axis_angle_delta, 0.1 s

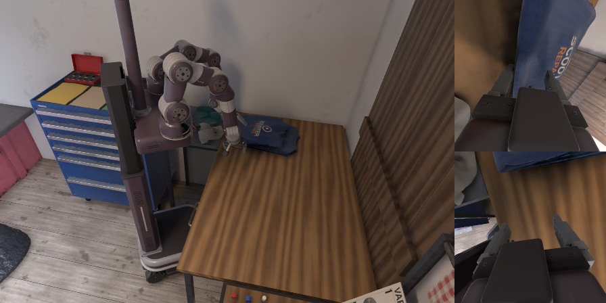R 381 -73 900, 27 38 -89, 81 -58 -1, 90. L 513 177 852, 62 -46 -64, 52 -37 77, 66. Base. Camera -84 -1172 1865, 27 72 -64, 94 -33 3

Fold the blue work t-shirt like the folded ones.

right position: 0.0 0.0 0.0
left position: 0.1 0.0 0.0; gripper: 6.3
base: 0.0 0.0 0.0
